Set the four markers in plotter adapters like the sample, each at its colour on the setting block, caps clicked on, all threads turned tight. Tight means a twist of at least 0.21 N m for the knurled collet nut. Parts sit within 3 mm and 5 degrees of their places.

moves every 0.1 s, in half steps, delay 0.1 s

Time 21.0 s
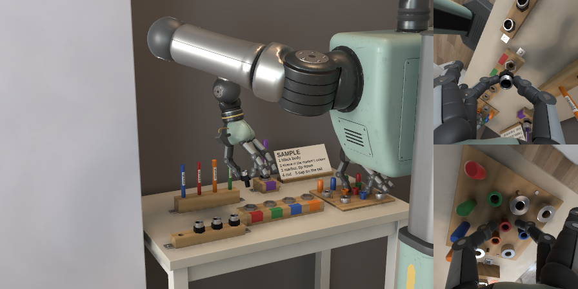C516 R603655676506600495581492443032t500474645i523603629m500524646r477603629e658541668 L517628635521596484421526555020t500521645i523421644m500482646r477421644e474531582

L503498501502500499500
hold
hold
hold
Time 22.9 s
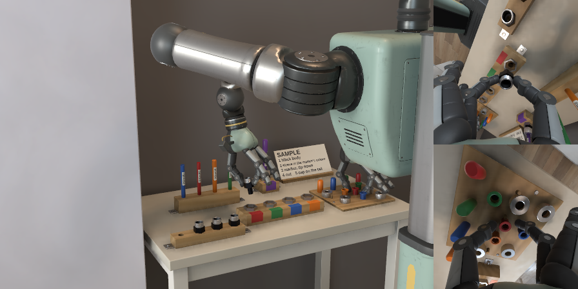C516 R603655676506600495581492442032t500475645i523603629m500524646r477603629e658541668 L518635636520597486421524556020t500521645i523421644m500482646r477421644e475536584

L503534497503498503500
L501520497
L499510498
L496504501
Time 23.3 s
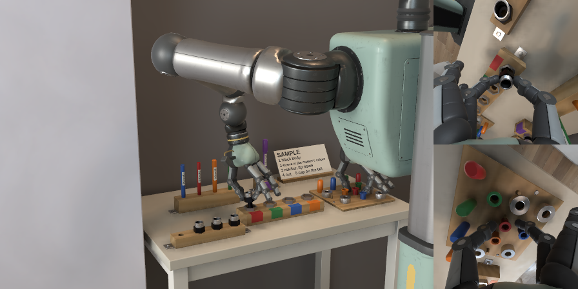C516 R603655676506600495581492442032t500474645i523603629m500524646r477603629e658541668 L519644635518598487420522556020t500521645i523421644m500482646r477421644e475541585

L496502501501500502500
L503504497506500510500
L508506493513500516500t500489496i500501501m500515495r500501501e503490503
Rt500500501 L508504493511500513500
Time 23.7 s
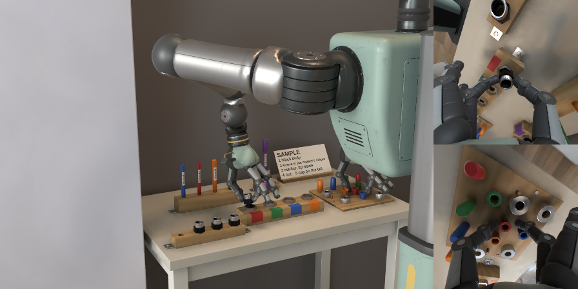C516 R603655676507600495581492442032t500474644i523603629m500524646r477603629e658541668 L519646635513599491419516556020t500521645i523421645m500482646r477421645e475540586

hold
hold
hold
L505502496505500507500
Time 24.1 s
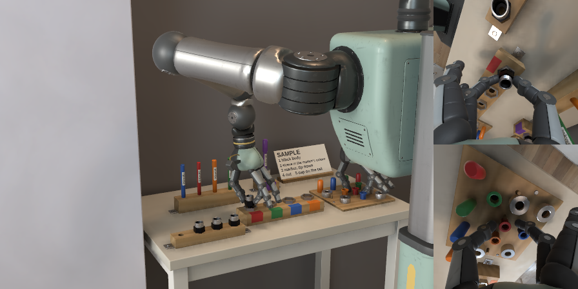C516 R603655676506600495581492442032t500474645i523603629m500524646r477603629e658541668 L519646635509599494418511557020t500520645i523422645m500482646r477422645e475540586

L508506493510500513500
L506508493506500510500
Rt500499500 L503508497504500505500
L501506497
